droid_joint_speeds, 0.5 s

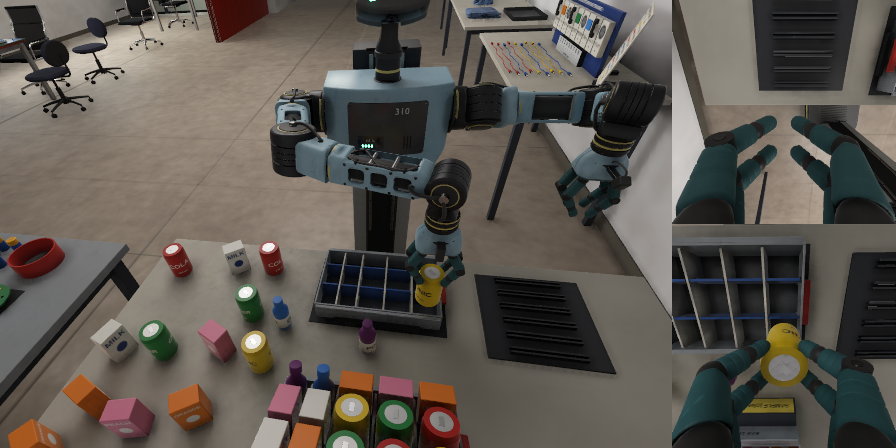R joints 98 -4 -94 68 99 -89 -13, 464 91 155, 0 0 -100, 9 100 0, 27, tips 19 -21 130, 19 22 130, -19 24 131, -19 -23 130. L joints 127 97 -103 123 -80 112 -67, 332 403 230, 0 0 -100, -10 -100 0, 14, tips 18 15 131, 19 -15 131, -19 -16 131, -19 15 131. Torso joints 673. Base. Camera 937 -33 703, -75 -11 -66, -9 99 -6

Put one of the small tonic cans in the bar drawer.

[-0.05, 0.03, -0.04, 0.07, -0.06, 0.09, 0.04, 0.89, 0.000, -0.001, 0.003, 0.000, 0.000, 0.000, 0.000, 0.000, 0.000, 0.000, 0.002, 0.000, 0.00, 0.00, 0.00, 0.00, 0.00, 0.00, 0.00, 0.88, 0.000, 0.000, 0.000, 0.000, 0.000, 0.000, 0.000, 0.000, 0.000, 0.000, 0.000, 0.000, 0.000, 0.000, 0.000, 0.000]
